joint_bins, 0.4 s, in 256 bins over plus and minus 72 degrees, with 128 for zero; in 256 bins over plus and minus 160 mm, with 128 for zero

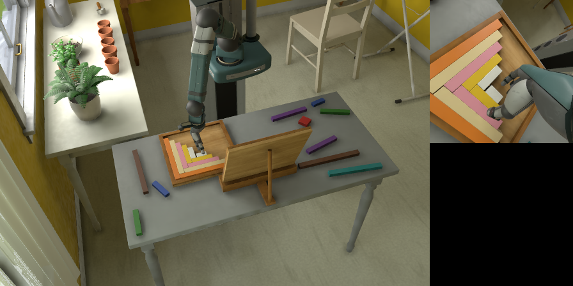R joints 42 39 111 35 140, 419 -305 818, 55 3 -83, -83 5 -55, 42, tips 15 10 124, 15 91 125, 7 44 74. Torso joints 619. Base. Camera 1689 -665 2216, -66 22 -72, 37 93 -5

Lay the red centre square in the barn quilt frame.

121 116 146 113 78 104 128 128 128 127 122 128 128 128 128 128 128 128 128
